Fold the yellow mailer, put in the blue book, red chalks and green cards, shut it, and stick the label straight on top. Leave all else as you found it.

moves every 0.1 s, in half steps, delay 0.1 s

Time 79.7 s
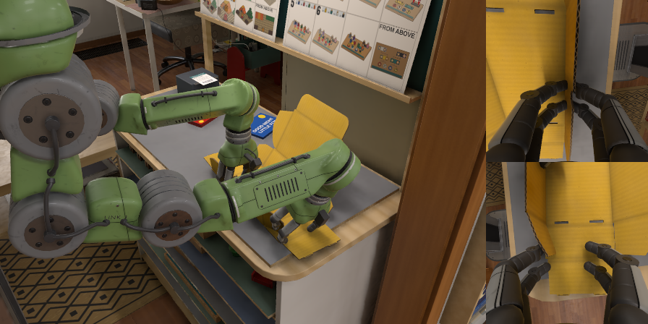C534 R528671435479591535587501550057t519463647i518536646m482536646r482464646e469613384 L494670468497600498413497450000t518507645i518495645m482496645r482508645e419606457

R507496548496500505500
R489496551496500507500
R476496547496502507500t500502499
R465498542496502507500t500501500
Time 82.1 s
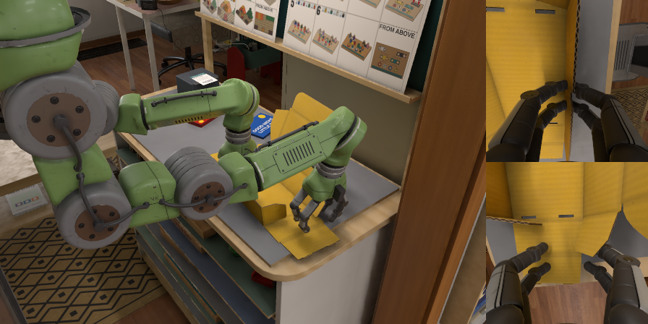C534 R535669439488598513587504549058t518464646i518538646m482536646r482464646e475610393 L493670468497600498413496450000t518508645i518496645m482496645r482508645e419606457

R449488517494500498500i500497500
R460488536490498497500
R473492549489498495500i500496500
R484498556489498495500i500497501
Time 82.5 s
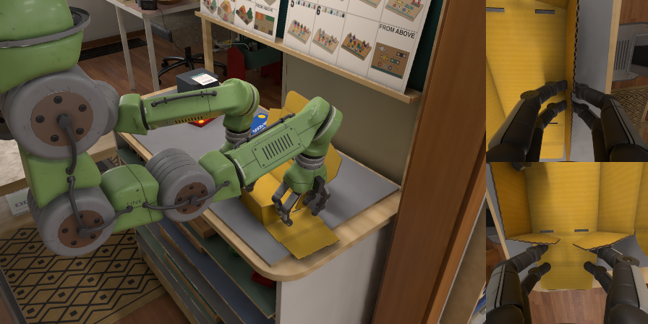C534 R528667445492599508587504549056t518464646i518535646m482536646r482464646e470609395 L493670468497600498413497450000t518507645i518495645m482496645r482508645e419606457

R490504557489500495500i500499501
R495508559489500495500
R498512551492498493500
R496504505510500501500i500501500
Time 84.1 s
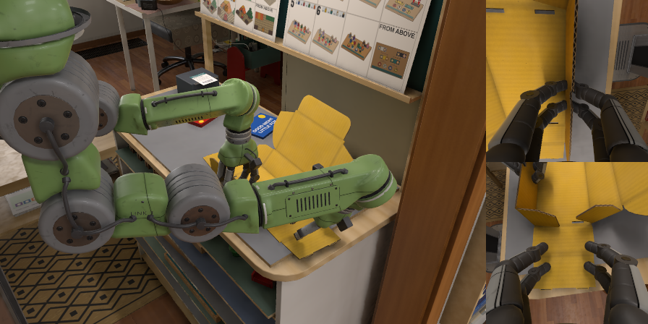C534 R535668434471582550587500550056t518464646i518536647m482536646r482464646e478610383 L493670468497600498413496450000t518507645i518495645m482496645r482508645e419606457

R501502498506500502500t500490500i500511499m500511500r500489500
R505504497507500504500t500485500i500516500m500516500r500484500
R507506498507500504500t500483500i500518500m500518500r500482500
R507506498509500505500t500483500i500518500m500518500r500482500
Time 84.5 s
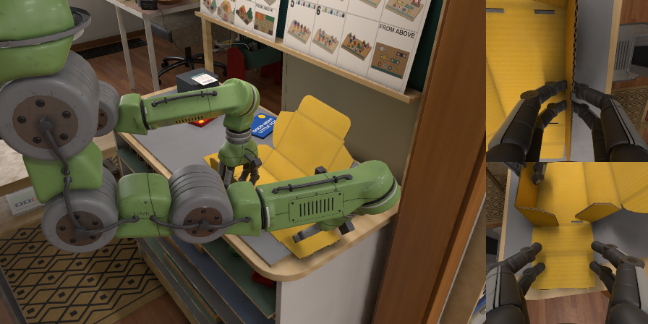C534 R536669433469579553587500550088t518448647i518551647m482551647r482449647e480611382 L493670468497600498413496450000t518507645i518495645m482496645r482508645e419606457

R505506497509500505500t500482500i500518500m500518500r500482500
R505504497509500505500t500483499i500518499m500518499r500482499
R507504498509500505500t500484497i500517496m500517496r500483496
R505506497509500505500t500487495i500516493m500516493r500484493
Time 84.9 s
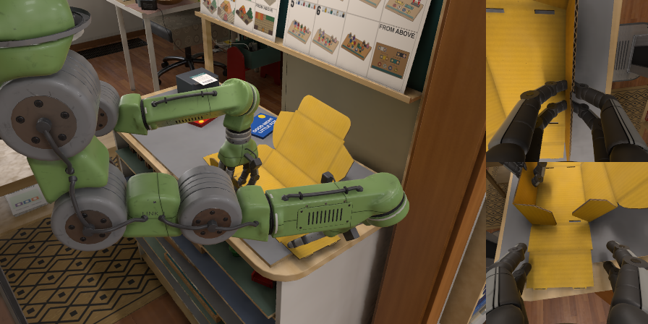C534 R537670433466574558587501550126t518425646i518574646m482575646r482425646e484611381 L493670468497600498413497450000t518507645i518495645m482496645r482508645e419606457

R505506497509500505500t500484490i500517489m500517489r500483489
R504506499509498505500t500482487i500519488m500519488r500481488
R504504501510498503500t500483486i500518488m500518488r500482488
R501504502510500503500
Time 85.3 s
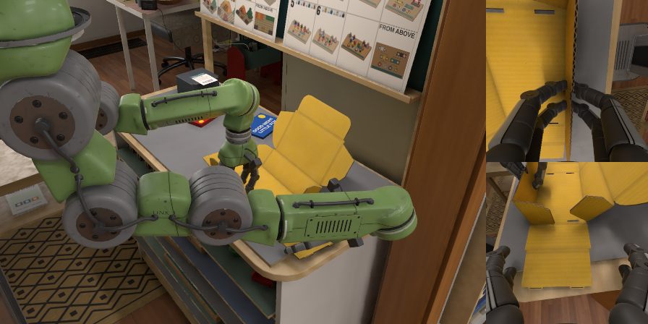C534 R539672433463568563586500551126t518404632i518596633m482596633r482404633e488610381 L493670468497600498413497450000t518507645i518495645m482496645r482508645e419606457

R499506504509500505500m500506496
R496504507509500505500
R493504510509500505500
R490502512509500505500 Lt500469478m500538471
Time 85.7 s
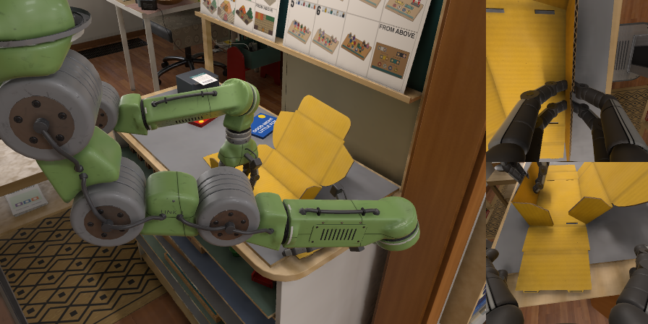C534 R538673434460563567586500551126t518400627i518600630m482602629r482400630e490611380 L493670468497600498413497450000t518507645i518495645m482496645r482508645e419606457

R489502516511500505500
R485502525516502509500
R477504535521502512500
R474504540523500513500
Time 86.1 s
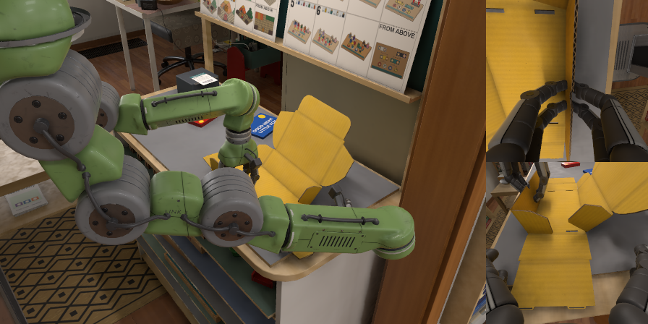C534 R535674439457552574586500551126t518400627i518600630m482602629r482400630e492612381 L493670468497600498413497450000t518507645i518495645m482496645r482508645e419606457

R476504541521500512500
R474502540519500512500
R471504542518500509500
R471506544518500509500r500498499
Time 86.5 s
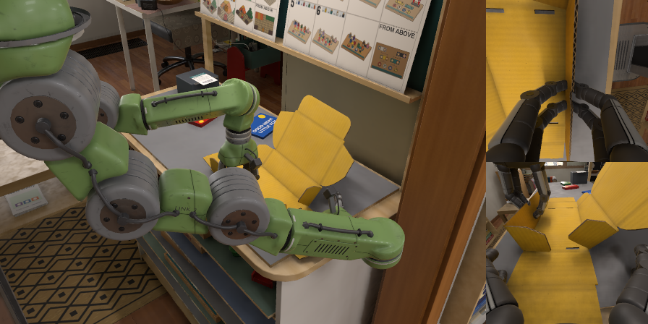C534 R531674448453537580586500551126t518400627i518600630m482604628r482399629e494613384 L493670468497600499413497450000t518507645i518495645m482496645r482508645e419606457

R471506544516500509500r500498499
R474506538510500507500m500498502
R478506527507500504500r500503503
R482506518m500496503r500505505
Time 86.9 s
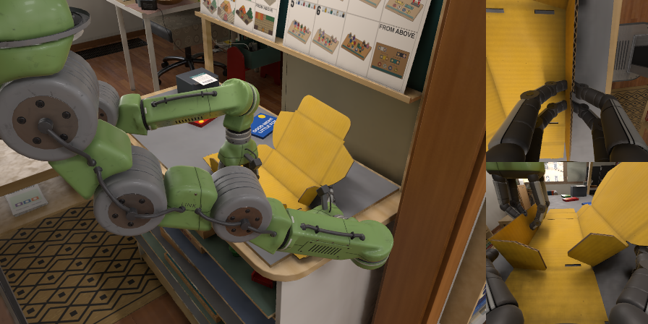C534 R527674455451528582586500551126t518399627i518600630m482605626r482393624e494614387 L493670467497600498413497450000t518507645i518495645m482496645r482508645e419606457

Rr500507506
Rm500495504r500508507
Rt500499500r500509507
Rt500501500i500497502m500494504r500510507
R489500503t500501500i500490506m500488507r500514509
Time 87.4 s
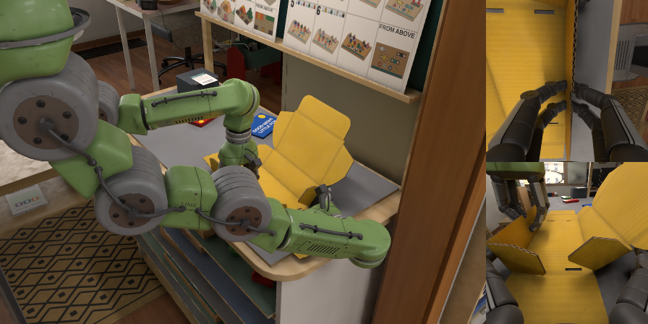C534 R527673455451528582586500551126t518399627i518600630m482604627r482395627e494614387 L493670467497600498413497450000t518507645i518495645m482496645r482508645e419606457

R487494501i500487508m500485509r500515509e483512495
R488490499t500499500i500488508m500487508r500513508e479516494
R491486495i500500501m500488509r500512509e481514493
R493482494i500504497m500488508r500498499e485510494
